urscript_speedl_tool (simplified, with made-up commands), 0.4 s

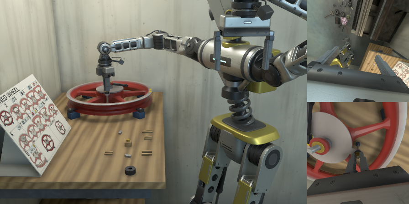R -245 483 1644, 0 100 0, 53 0 -85, 12. L 218 183 820, 0 100 0, -100 0 -3, 110. Base. Camera 616, 0 32 95, 100 1 0

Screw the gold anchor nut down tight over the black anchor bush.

right: speedl(in_tool([0.000, 0.000, 0.000, 0.00, 0.00, -0.01]), a=5)
right: rq_move(192)
left: speedl(in_tool([0.000, 0.000, 0.000, 0.00, 0.00, 0.00]), a=5)
left: rq_move(0)
set_base([0.000, 0.000, 0.000])
